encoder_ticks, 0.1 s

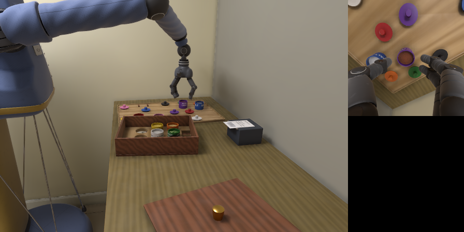R joints 103 4 -115 72 -70 19 23, 879 93 83, 0 0 -100, -72 69 0, 71, tips 0 -48 176, 15 46 178, -15 46 178. Torso joints 670. Base. Camera 385 -1275 475, 29 90 -34, 95 -30 1
3215,2093,739,2872,1247,2259,2310,71,0,-48,176,15,46,178,-15,46,178,670,0,0,2048

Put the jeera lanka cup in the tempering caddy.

3214,2093,738,2872,1248,2258,2309,70,0,-45,176,15,44,178,-15,44,178,670,0,0,2048
